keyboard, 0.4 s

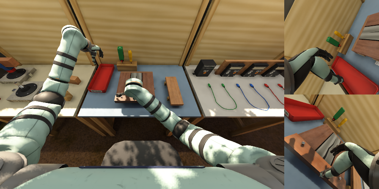R -49 498 362, 0 100 1, 0 -1 100, 65, tips 12 1 104, 18 78 105, 3 78 105. L -280 361 537, -15 99 7, -29 2 -96, 63, tips 12 -2 105, 18 -77 106, 3 -77 106. Base. Head 0 52. Camera 1456, 0 81 58, 100 0 0

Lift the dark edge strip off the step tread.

R> f1 w1 x1 L> f1 w2 B 1 0 0.0
